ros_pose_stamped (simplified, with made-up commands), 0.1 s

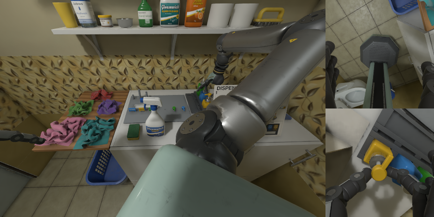R 114 -748 993, 3 -1 -100, 93 -36 3, 18, tips 0 -20 144, 23 78 145, 0 16 146, -23 81 144. L 484 30 1132, 0 0 -100, 0 -100 0, 126, tips 0 76 145, 23 -74 147, 0 -74 147, -23 -74 147. Base. Head -61 42. Camera 93 -75 1408, 36 -64 -68, -87 -49 0
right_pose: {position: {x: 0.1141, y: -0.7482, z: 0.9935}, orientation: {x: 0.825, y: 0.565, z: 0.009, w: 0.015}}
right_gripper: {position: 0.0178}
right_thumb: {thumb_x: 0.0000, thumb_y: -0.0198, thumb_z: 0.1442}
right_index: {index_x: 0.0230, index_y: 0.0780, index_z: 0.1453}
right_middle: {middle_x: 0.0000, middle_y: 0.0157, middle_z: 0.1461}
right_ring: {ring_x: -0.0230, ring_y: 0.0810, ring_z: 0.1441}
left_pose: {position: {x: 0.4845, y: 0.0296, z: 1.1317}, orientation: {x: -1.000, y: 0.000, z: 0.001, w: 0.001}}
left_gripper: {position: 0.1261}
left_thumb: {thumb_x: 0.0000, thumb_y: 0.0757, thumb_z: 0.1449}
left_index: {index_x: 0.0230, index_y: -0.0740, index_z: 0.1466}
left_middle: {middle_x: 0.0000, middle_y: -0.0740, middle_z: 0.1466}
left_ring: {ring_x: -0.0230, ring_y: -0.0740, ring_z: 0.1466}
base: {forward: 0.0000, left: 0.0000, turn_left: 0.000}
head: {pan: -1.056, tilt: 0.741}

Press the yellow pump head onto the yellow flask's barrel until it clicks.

right_pose: {position: {x: 0.1149, y: -0.7483, z: 0.9939}, orientation: {x: 0.825, y: 0.566, z: 0.009, w: 0.014}}
right_gripper: {position: 0.0032}
right_thumb: {thumb_x: 0.0000, thumb_y: -0.0077, thumb_z: 0.1398}
right_index: {index_x: 0.0230, index_y: 0.0782, index_z: 0.1452}
right_middle: {middle_x: 0.0000, middle_y: -0.0027, middle_z: 0.1387}
right_ring: {ring_x: -0.0230, ring_y: 0.0807, ring_z: 0.1443}
left_pose: {position: {x: 0.4845, y: 0.0288, z: 1.1316}, orientation: {x: -1.000, y: 0.000, z: 0.000, w: 0.001}}
